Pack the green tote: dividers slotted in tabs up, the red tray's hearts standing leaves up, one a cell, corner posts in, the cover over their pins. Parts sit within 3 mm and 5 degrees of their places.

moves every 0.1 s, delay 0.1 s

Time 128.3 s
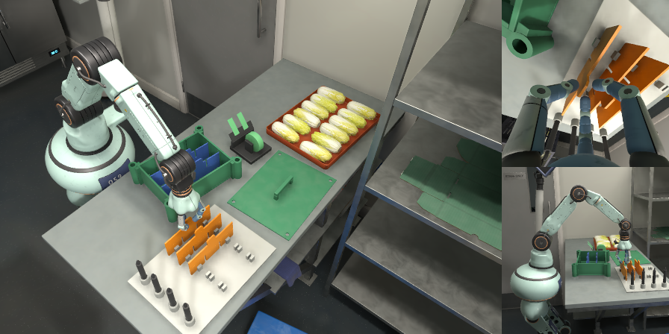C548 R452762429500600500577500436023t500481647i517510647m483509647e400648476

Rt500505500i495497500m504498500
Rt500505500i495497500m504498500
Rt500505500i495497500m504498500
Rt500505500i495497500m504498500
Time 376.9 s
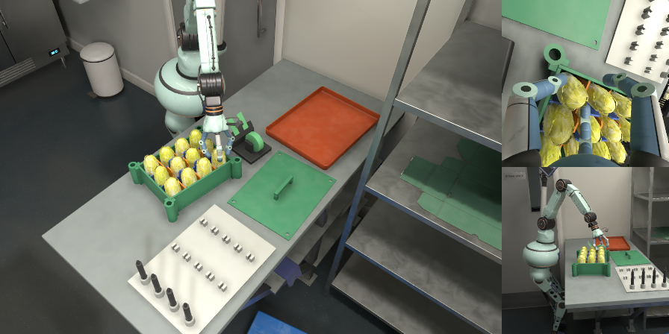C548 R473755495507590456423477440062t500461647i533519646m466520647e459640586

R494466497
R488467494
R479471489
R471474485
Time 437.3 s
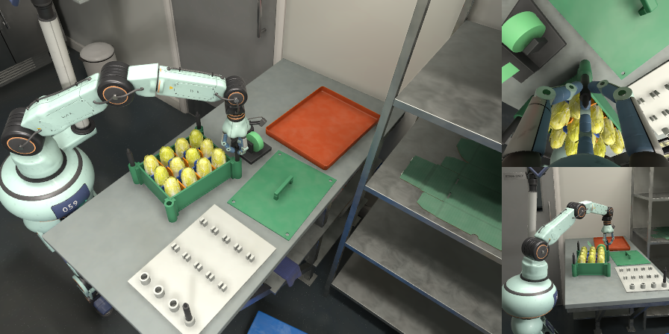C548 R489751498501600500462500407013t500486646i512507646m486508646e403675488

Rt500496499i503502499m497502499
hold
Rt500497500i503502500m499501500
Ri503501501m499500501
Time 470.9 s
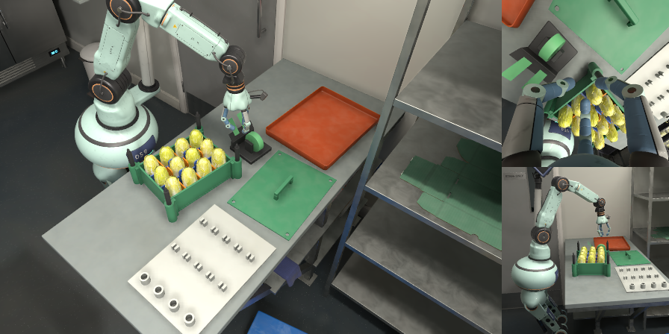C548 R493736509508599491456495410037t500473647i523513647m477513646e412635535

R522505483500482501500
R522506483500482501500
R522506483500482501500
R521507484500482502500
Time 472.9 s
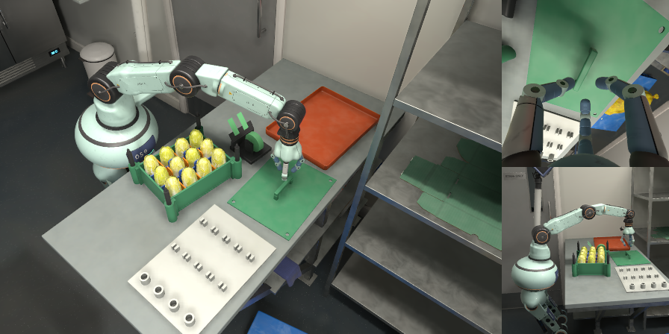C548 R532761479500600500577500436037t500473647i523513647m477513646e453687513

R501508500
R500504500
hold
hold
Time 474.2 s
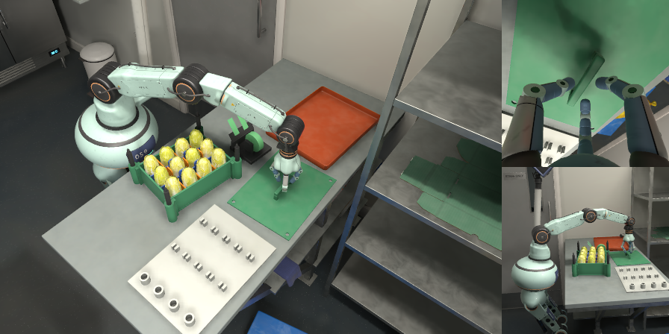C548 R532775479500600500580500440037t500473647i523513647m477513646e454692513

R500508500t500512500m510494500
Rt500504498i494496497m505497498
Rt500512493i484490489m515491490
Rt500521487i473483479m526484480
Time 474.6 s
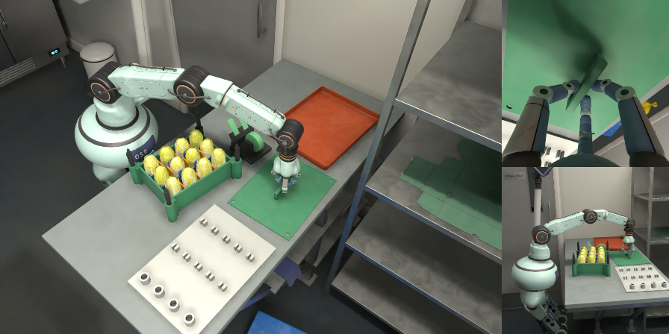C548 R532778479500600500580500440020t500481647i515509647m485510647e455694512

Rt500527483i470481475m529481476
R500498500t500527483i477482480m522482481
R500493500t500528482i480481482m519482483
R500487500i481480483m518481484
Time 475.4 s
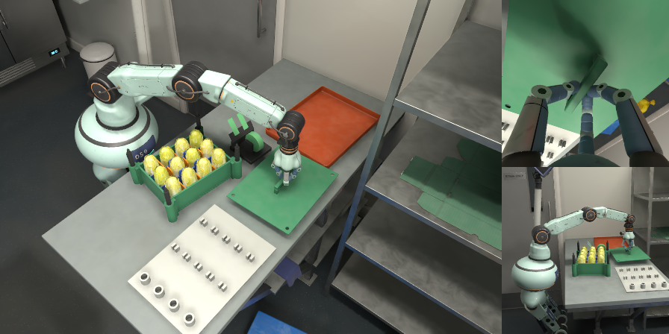C548 R532767478500600500580500440008t500483645i505508643m494507642e454690513

R498457501i483479482m516480484
R497454501
R493452501500501501500i484478483
R489450502500502501500t500528482m515479484
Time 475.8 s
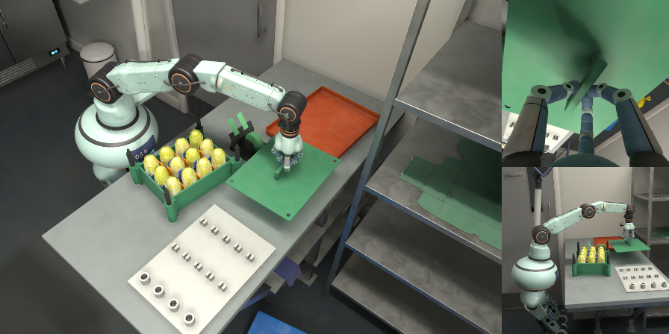C548 R532751479500600500580500440008t500483645i505507643m494507642e452684514

R482451503500503500500
R476453504500503500500i485478483m514479485
R470457505500502500500
R466459505500502500500i487478484m513479485
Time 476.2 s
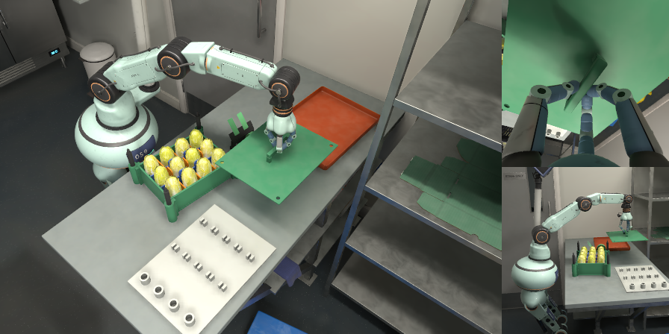C548 R525731480500600500578500437008t500482645i505507643m493507642e445671516

R463464506501502501500
R461469506501503501500
R458472507t500530481i488477485m512479486
R455475507500502500500
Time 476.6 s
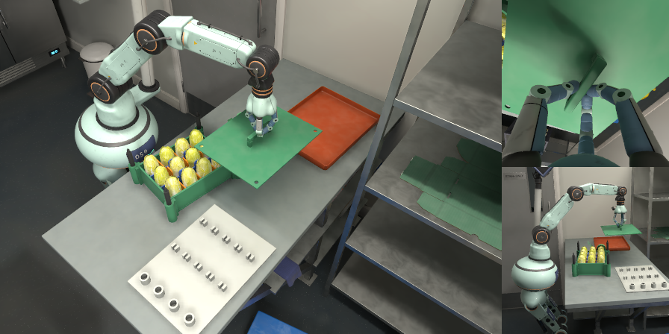C548 R509715482500600500576500435008t500482645i506507643m493507642e431652520

R453479508500502500500m511478487
R453483508500503501500i489477486
R451486508
R450490508500502501500t500530480i490477486m510478487
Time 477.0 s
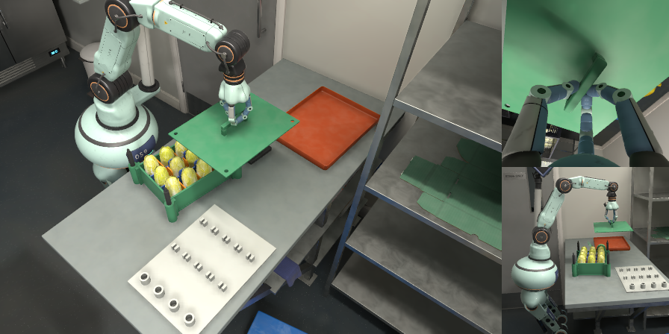C548 R487706486501600500573499432008t500482645i506507643m493506643e412637527

R450494508500503501500
R450499508501503501500i491476486m509478487
R450505507
R452510507500502501500t500531480m508477488
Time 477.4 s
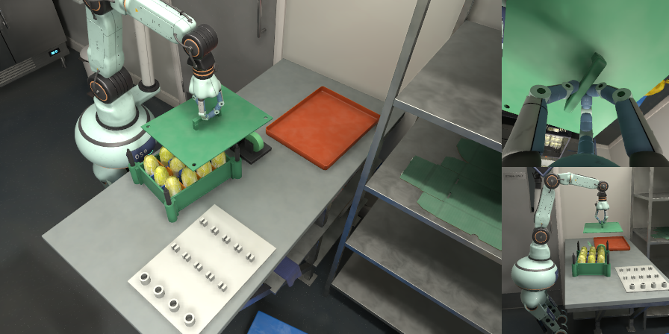C548 R465704490501600500571500429008t500481645i506506643m493506643e394629535

R456518507500503501500
R461526507
R470535505500502500500
R479539503500502500500
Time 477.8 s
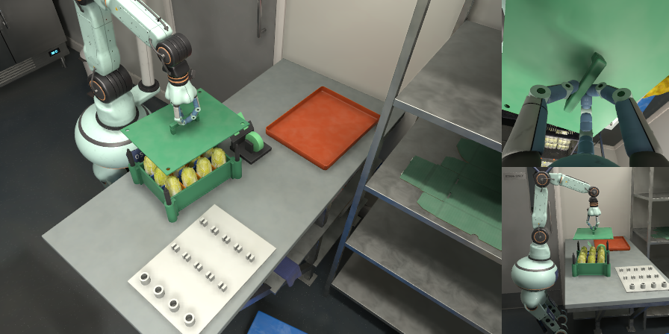C548 R446714492501600500568500427008t500481646i506506643m493506643e382626543

R489536501
R495530501500501501500
R498519501t500531479i491477487
R500509500
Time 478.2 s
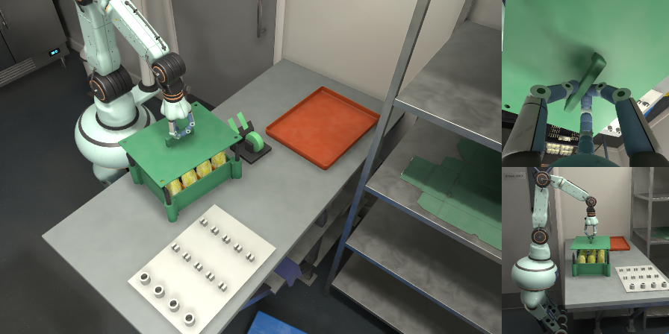C548 R442729493500600500567500426008t500481646i506506643m493506643e382626543

R500502500
hold
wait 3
R501500500
R501502500
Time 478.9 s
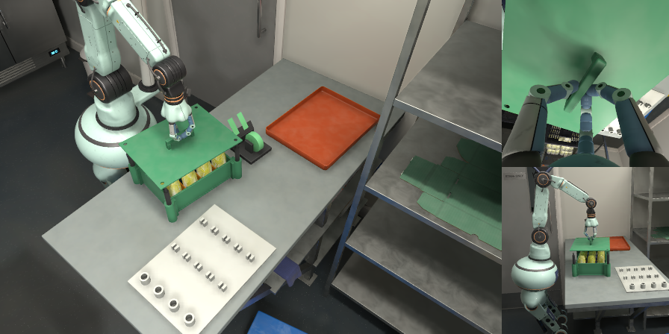C548 R442730493500600500567500426008t500481645i506506643m493506643e383626542

R501504500500499500500
R502506500
R501506500t500532478i492477488
R500506500
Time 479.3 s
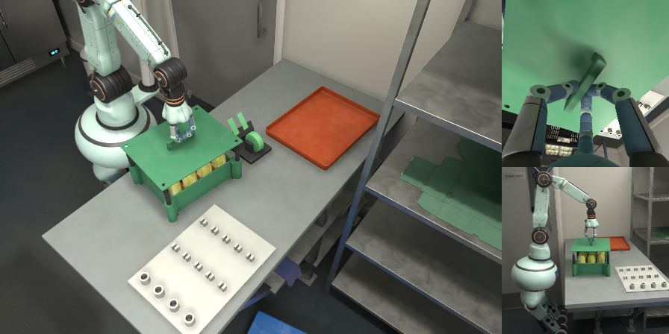C548 R443732493500600500567500426008t500481645i506506643m493506643e384626541

R500507500499500499500
R500507500
R500505500
R500503500
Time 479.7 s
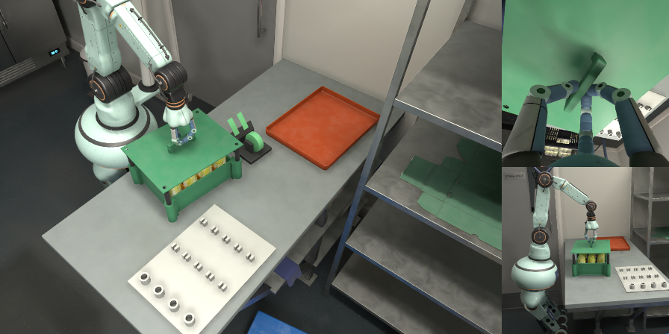C548 R443736493501600499567499426008t500481645i506506643m493506643e385626540

Rm507478489
hold
hold
R500501500
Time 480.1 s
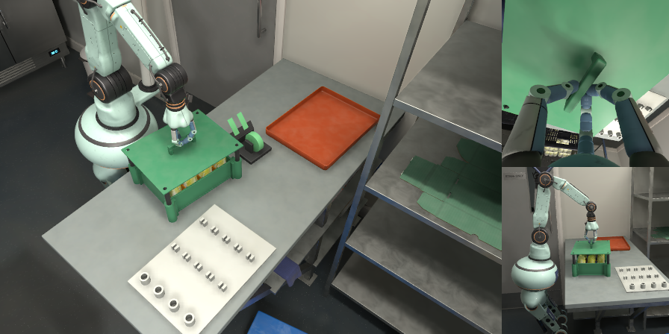C548 R443737493501600499567499426009t500481645i506506643m493506643e386626540

R500502500
R500504500
R500505500
R500504500
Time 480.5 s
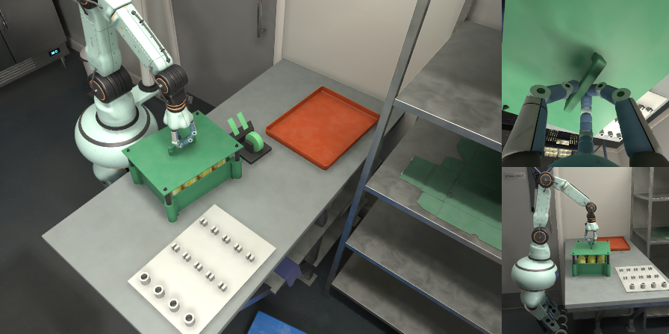C548 R443739493501600499567499426009t500481645i506506643m493506643e386627539

R500502500t500533477
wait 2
R500502500t500518491i495489495m505489495
Rt500499500i499500500m501500500
Rt500498500i502501500m498501500
Rt500496500i504502500m496502500
Rt500491500i514506501m488506501
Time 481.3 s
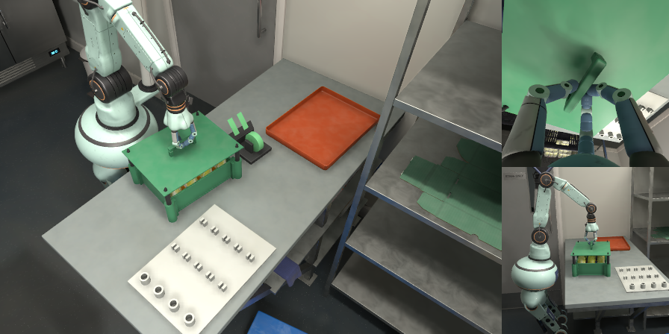C548 R443739493501600499567499426012t500479646i507507644m492507643e387627539

Rt500490500i518507502m483507502
Rt500494501m487505503
Rt500500501i507503502
R500497500
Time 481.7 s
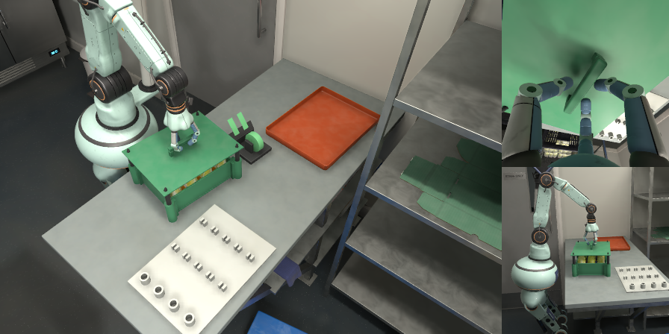C548 R443740493501600499567499426035t500470646i520512645m480512645e387627539

R500493500t500502500i500500501
R500486500
R500478500
R498472502
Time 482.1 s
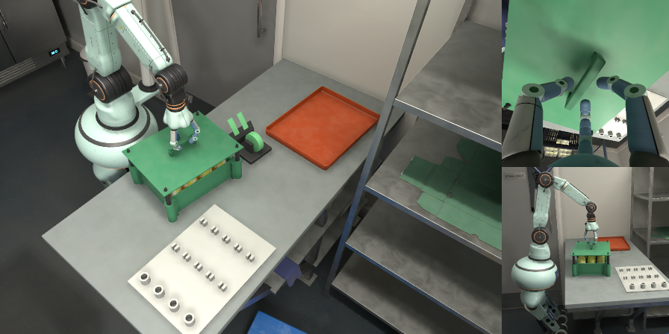C548 R443738493501600499567499426040t500472647i524514647m476514646e386626540

R495468504
R489468509
R483468514
R478469519
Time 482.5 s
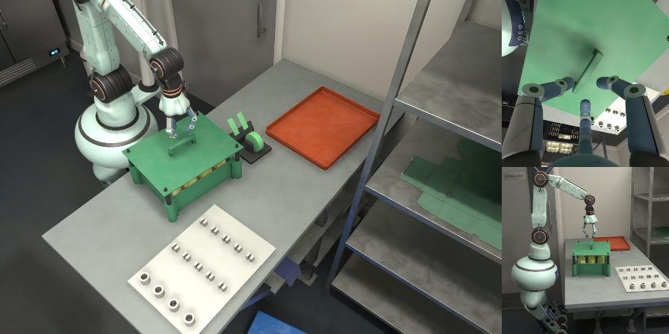C548 R440723495501600499567498426040t500472646i524514647m476514646e378625546

R474469521
R473470521
R475471520
R480477517
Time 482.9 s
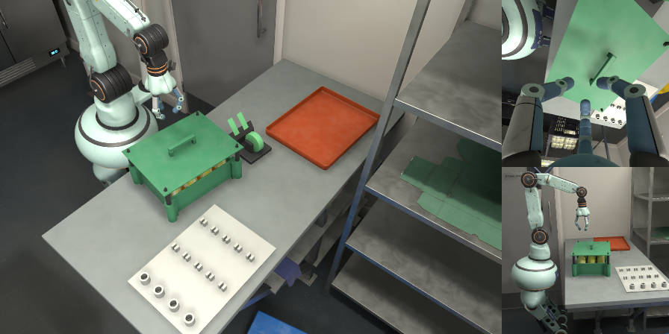C548 R431711502501600499568498426040t500472646i524514647m476514646e364626558

R486484511
R493492506
R498497502
hold
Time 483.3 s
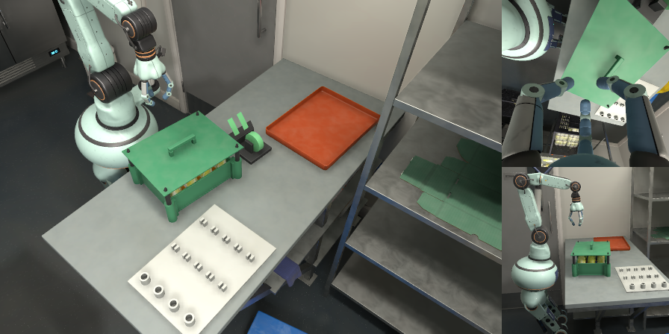C548 R424702509501600499568498426040t500472646i524514647m476514646e356627564

hold
hold
hold
hold
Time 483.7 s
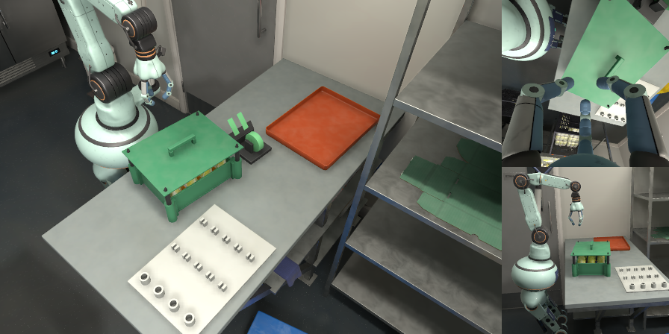C548 R423702509501600499568499426040t500472646i524514647m476514646e356627564

hold
hold
hold
hold
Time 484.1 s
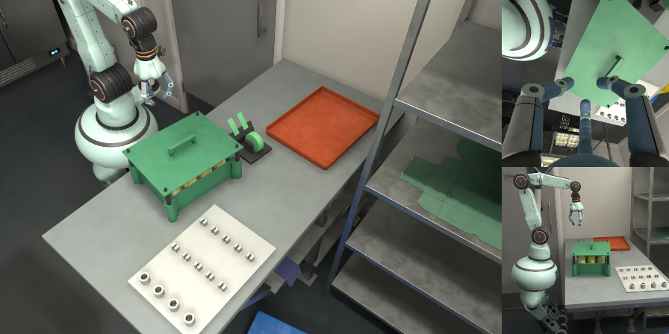C548 R423702509501600499568499426040t500472646i524514647m476514646e356627564

hold
hold
hold
hold
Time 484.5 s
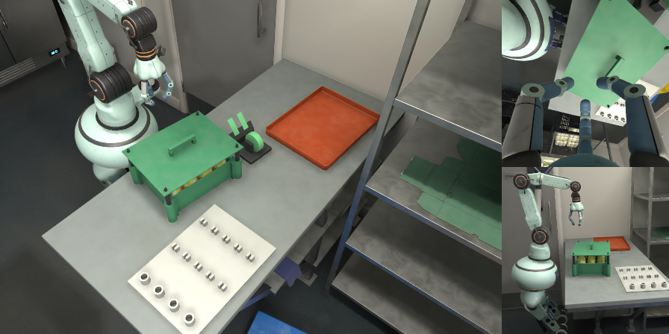C548 R423702509501600499568499426040t500472646i524514647m476514646e356627564

done
